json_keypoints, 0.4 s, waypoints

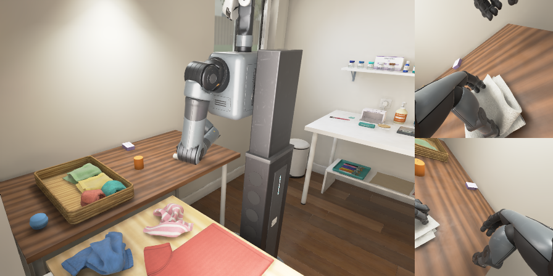R 513 -184 887, -6 -3 -100, 90 42 -7, 50, tips 17 14 124, 27 80 125, 6 80 125, -16 80 121. L 394 -34 768, 1 0 -100, -99 -14 -1, 86, tips 17 4 124, 28 -98 125, 6 -98 124, -17 -98 121. Base. Camera -560 910 1378, 61 -70 -36, -75 -66 2
{"right": {"points": [520.7, -180.7, 1006.6, 481.5, -198.5, 889.2, 544.5, -169.0, 884.5], "thumb": [16.6, 13.5, 123.7], "index": [26.5, 79.7, 124.6], "middle": [5.6, 79.8, 124.6], "ring": [-15.5, 79.8, 121.1]}, "left": {"points": [393.3, -33.8, 888.1, 342.1, -41.2, 767.7, 446.6, -26.3, 768.6], "thumb": [16.9, 4.0, 123.7], "index": [28.2, -97.9, 125.0], "middle": [5.6, -98.4, 124.4], "ring": [-17.2, -98.4, 121.2]}, "base": [0.0, 0.0, 0.000]}

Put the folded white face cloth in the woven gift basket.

{"right": {"points": [521.0, -180.7, 1006.4, 481.6, -198.6, 889.1, 544.9, -168.9, 884.3], "thumb": [16.7, 13.2, 123.7], "index": [26.2, 79.4, 124.6], "middle": [5.6, 79.5, 124.6], "ring": [-15.2, 79.2, 121.1]}, "left": {"points": [391.7, -34.0, 884.6, 343.2, -41.5, 764.8, 439.5, -27.2, 764.5], "thumb": [16.9, -3.7, 124.6], "index": [28.2, -94.3, 125.5], "middle": [5.6, -95.5, 124.6], "ring": [-16.2, -92.5, 121.3]}}
